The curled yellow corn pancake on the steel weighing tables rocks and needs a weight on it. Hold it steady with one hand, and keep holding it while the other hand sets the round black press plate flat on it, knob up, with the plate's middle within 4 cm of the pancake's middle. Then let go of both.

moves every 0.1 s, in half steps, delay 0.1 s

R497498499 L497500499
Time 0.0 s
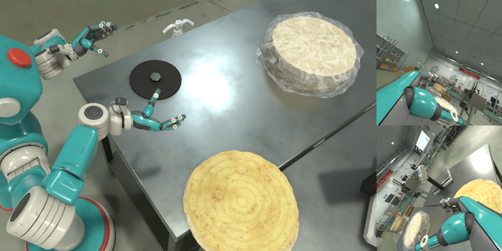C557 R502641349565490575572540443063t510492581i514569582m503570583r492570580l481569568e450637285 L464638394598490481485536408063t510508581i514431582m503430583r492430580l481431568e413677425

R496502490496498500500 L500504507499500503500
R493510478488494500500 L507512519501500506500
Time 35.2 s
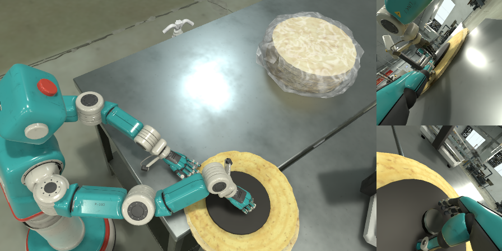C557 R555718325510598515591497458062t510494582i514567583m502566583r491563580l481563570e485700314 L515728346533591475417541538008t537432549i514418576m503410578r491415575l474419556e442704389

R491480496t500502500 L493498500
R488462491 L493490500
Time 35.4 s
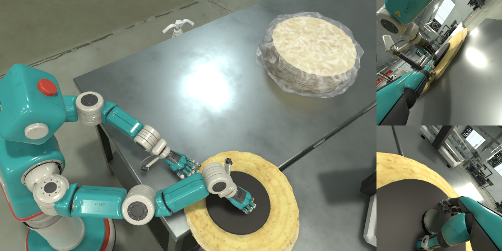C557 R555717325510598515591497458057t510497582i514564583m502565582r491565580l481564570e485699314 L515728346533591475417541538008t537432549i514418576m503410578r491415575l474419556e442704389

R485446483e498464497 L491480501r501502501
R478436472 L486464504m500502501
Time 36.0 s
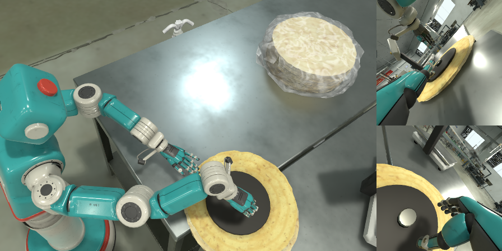C557 R551700317510598515591497458057t510498582i514564583m502564582r491565580l481564570e483690309 L512718347533591475417541538007t537432549i513419576m503411579r492417576l474419556e441697394

R467468447 L455454519
R474480458 L461468517e481474533
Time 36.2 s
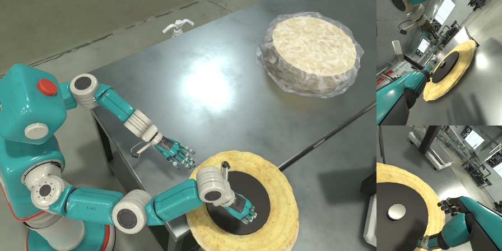C557 R547695309510598515591497458057t510498582i514564583m502564582r491565580l481564570e481689303 L506711350533591475417541538007t537432549i513419576m503411579r492417576l474419556e438692401

R479486470 L472480512e485478521
R486494485 L484490505e493486507
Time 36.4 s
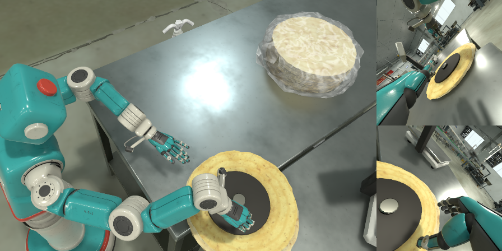C557 R545693306510598515591497458057t510498582i514564583m502564582r491565580l481564570e481689301 L504708351533591475417541538007t537432549i513419576m503411579r492417576l474419556e437690402

R492498495 L492498503
hold
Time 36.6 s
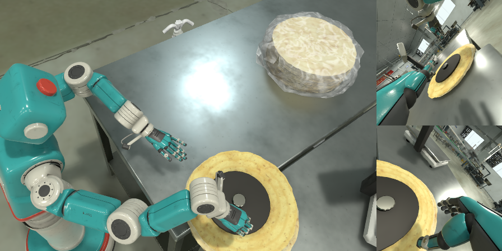C557 R544692304510598515591497458057t510498582i514564583m502564582r491565580l481564570e480689300 L502707352533591475417541538007t537432549i513419576m503412580r492417576l474419556e435688404

hold
hold
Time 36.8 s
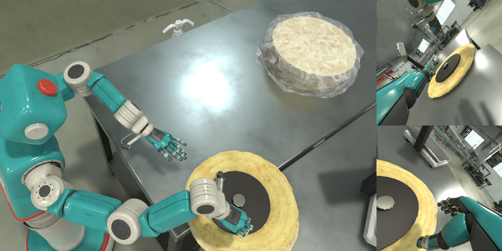C557 R544692304510598515591497458057t510498582i514564583m502564582r491565580l481564570e480689300 L502707352533591475417541538007t537432549i513419576m503412580r492417576l474419556e435688404

hold
R497500502 L497500499
R498500501 L500500500
hold
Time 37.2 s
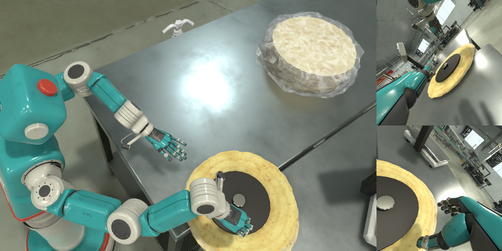C557 R544692304510598515591497458057t510498582i514564583m502564582r491565580l481564570e480689300 L502707352533591475417541538007t537432549i513419576m503412580r492417576l474419556e435688404

hold
hold
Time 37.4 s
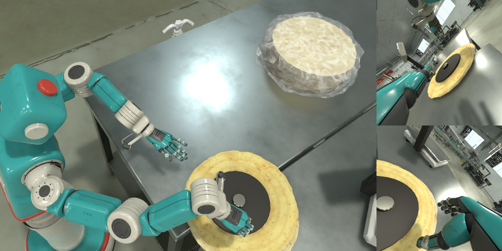C557 R545693304510598515591497458057t510498582i514564583m502564582r491565580l481564570e481689300 L503707352533591475417541538007t537432549i513419576m503412580r492417576l474419556e436688403

hold
hold
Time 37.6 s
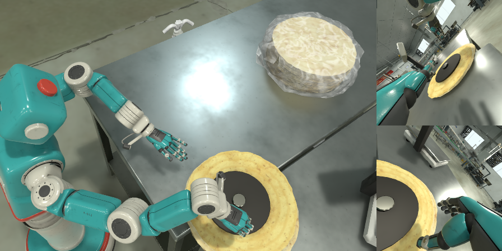C557 R545692304510598515591497458057t510498582i514564583m502564582r491565580l481564570e481689300 L503707352533591475417541538007t537432549i513419576m503412580r492417576l474419556e436688403

hold
hold
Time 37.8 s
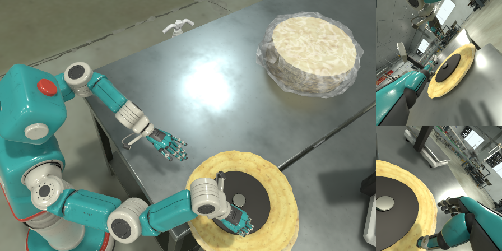C557 R545692304510598515591497458057t510498582i514564583m502564582r491565580l481564570e481689300 L503707352533591475417541538007t537432549i513419576m503412580r492417576l474419556e436688403

hold
hold
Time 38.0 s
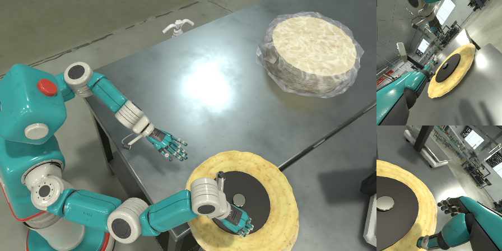C557 R545692304510598515591497458057t510498582i514564583m502564582r491565580l481564570e481689300 L503707352533591475417541538007t537432549i513419576m503412580r492417576l474419556e436688403

hold
hold
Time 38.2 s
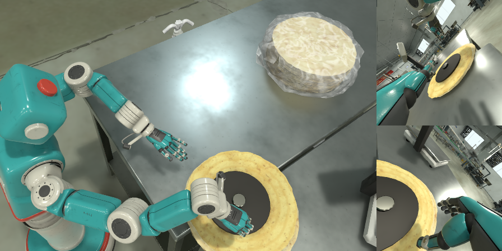C557 R545692304510598515591497458057t510498582i514564583m502564582r491565580l481564570e481689300 L503707352533591475417541538007t537432549i513419576m503412580r492417576l474419556e436688403

done
